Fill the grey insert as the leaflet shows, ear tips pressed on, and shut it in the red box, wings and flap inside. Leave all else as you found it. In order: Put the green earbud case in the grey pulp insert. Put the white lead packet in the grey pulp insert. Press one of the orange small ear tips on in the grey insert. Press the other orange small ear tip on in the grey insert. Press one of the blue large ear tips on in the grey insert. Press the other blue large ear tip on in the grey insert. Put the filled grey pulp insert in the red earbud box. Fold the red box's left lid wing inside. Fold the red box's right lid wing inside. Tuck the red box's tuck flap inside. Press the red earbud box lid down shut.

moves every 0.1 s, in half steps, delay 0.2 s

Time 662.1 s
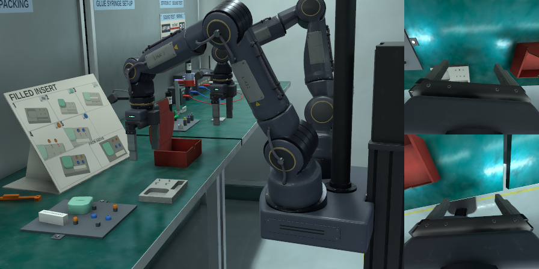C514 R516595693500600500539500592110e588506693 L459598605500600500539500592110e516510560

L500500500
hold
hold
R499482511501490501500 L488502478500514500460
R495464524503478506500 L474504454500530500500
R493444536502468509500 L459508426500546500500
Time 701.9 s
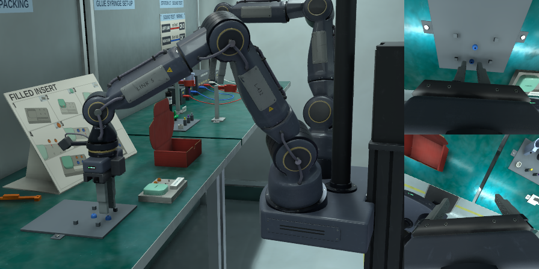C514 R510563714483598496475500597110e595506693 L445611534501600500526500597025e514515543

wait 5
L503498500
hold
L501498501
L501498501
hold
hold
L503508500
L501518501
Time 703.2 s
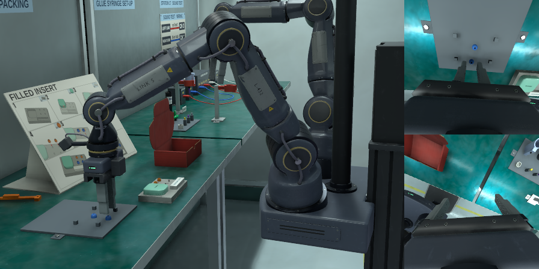C514 R510563715483598496475500597110e595506693 L445611535500600500526500597025e514515543

L501522501
L503518500500498503484
hold
L503500500500500500500
hold
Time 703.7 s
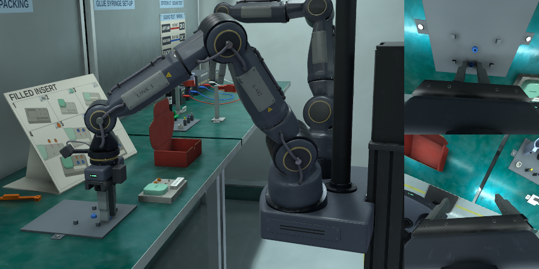C514 R510563715483598496475500597110e595506693 L445615535499600500525500597017e513516543

hold
hold
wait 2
L501474501
L503452503
L512448516
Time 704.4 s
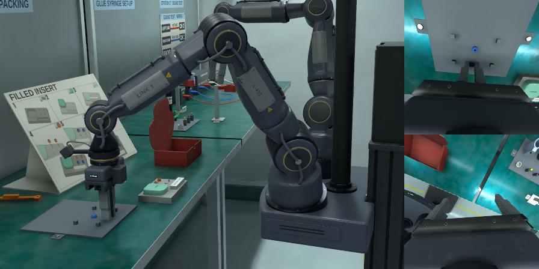C514 R510563714483599496475500597110e595506693 L445613535500600500525500597013e513516543

L524460535
L540476564
L554492589
L563498605
L566498608
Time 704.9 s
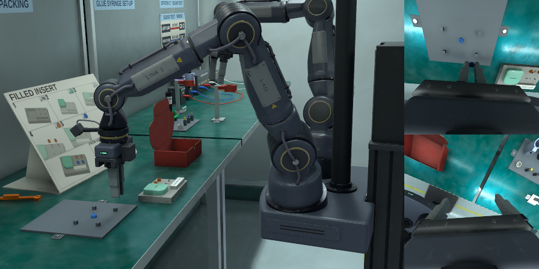C514 R510563715483599496475500597110e595506693 L453605548500600500525501597013e523510545

L565498606
L566500608
L557504595
L546510577
L533520551
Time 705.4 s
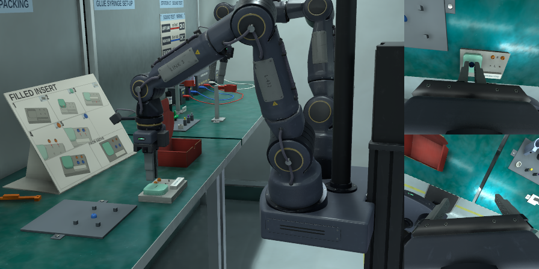C514 R510563715483598496475500597110e595506693 L471605579499600499525501597013e530507547

L520526531
L509518513
hold
hold
hold
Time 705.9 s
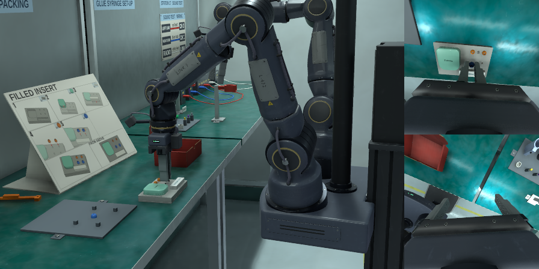C514 R510563715483598496475500597110e595506693 L474610585500600500525500597013e528507549

hold
hold
hold
L500500497
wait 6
L501502501
L501508501
L500510500
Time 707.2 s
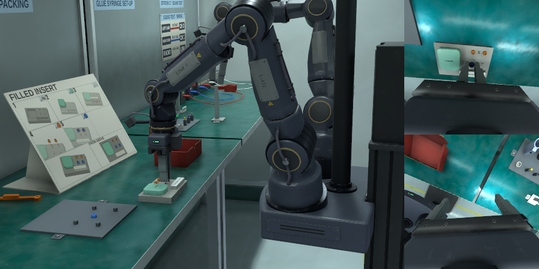C514 R510563715483598496475500597110e595506693 L474610585500600500525500597013e528507549

L501508499
L501508499
L501510499
L501510499
L501510499
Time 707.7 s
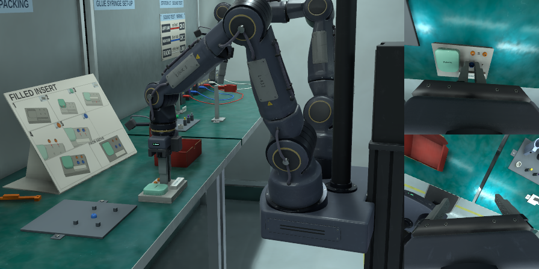C514 R510563715483598496475500597110e595506693 L474612585500600500525500597013e526507549

hold
hold
L501500499
L501498499
hold
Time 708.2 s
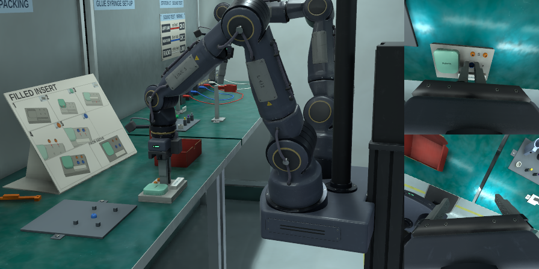C514 R510564715483598496475500597110e595506693 L474613585500600500525500597012e526507550

hold
hold
L501496499500500500510
L501498499500500500507
hold
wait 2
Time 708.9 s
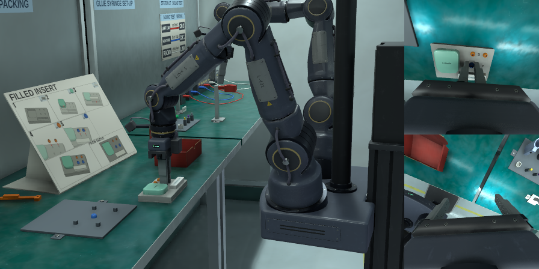C514 R510563715483598496475500597110e595506693 L474613585500600500525500597012e526507550

hold
L501484499
L501462499
L491454487
L473462465
